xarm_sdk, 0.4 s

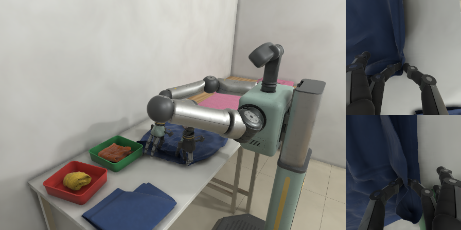R 553 196 32, 1 17 -99, -1 99 17, 0, tips 0 -9 146, 23 79 145, 0 8 148, -23 77 145. L 351 207 32, 5 -3 -100, -84 54 -5, 0, tips 0 7 146, 23 -78 145, 0 -10 148, -23 -78 145. Base. Camera -181 1097 764, 52 -75 -41, -82 -57 0
right.set_servo_cartesian([553.0, 196.1, 31.8, 170.3, 0.4, -179.8])
right.set_gripper_position(0)
right.move_thumb(0.0, -9.3, 146.3)
right.move_index(23.0, 78.7, 144.6)
right.move_middle(0.0, 7.6, 148.2)
right.move_ring(-23.0, 77.4, 144.8)
left.set_servo_cartesian([350.5, 207.5, 32.1, -176.9, 0.2, -122.5])
left.set_gripper_position(0)
left.move_thumb(0.0, 7.3, 145.8)
left.move_index(23.0, -77.7, 144.7)
left.move_middle(0.0, -9.5, 147.8)
left.move_ring(-23.0, -78.0, 145.3)
base.move(0.0, 0.0, 0.0)

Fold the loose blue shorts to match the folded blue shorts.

right.set_servo_cartesian([552.9, 208.8, 30.7, 170.2, 0.5, -179.7])
right.move_thumb(0.0, 19.3, 128.7)
right.move_index(23.0, 77.8, 144.8)
right.move_middle(0.0, -32.4, 119.5)
right.move_ring(-23.0, 77.5, 144.7)
left.set_servo_cartesian([350.5, 207.5, 31.7, -176.9, 0.1, -122.5])
left.move_thumb(0.0, -19.6, 129.4)
left.move_middle(0.0, 30.1, 121.1)
left.move_ring(-23.0, -77.9, 145.4)
